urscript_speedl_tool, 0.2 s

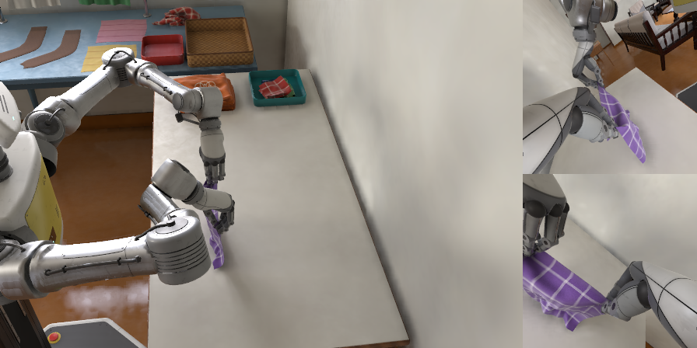R -96 1088 983, 0 100 0, 98 0 22, 0, tips 17 44 135, 18 58 136, 6 48 134, -11 51 131. L -129 1090 1163, 2 100 -7, -22 7 97, 0, tips 18 -46 135, 22 -58 137, 6 -53 135, -11 -51 131. Base. Camera 1288, 1 68 74, 100 -2 0

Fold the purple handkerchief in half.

speedl(in_tool([-0.006, 0.061, 0.074, 0.05, 0.01, 0.00]), a=5) # right
rq_move(254) # right
set_thumb([0.000, 0.000, 0.000]) # right
set_index([0.000, 0.000, 0.000]) # right
set_middle([0.000, 0.000, 0.000]) # right
set_ring([0.000, 0.000, 0.000]) # right
speedl(in_tool([-0.064, 0.003, 0.075, 0.01, 0.01, -0.04]), a=5) # left
rq_move(255) # left
set_thumb([0.000, 0.000, 0.000]) # left
set_index([0.000, 0.000, 0.000]) # left
set_middle([0.000, 0.000, 0.000]) # left
set_ring([0.000, 0.000, 0.000]) # left
set_base([0.000, 0.000, 0.00])
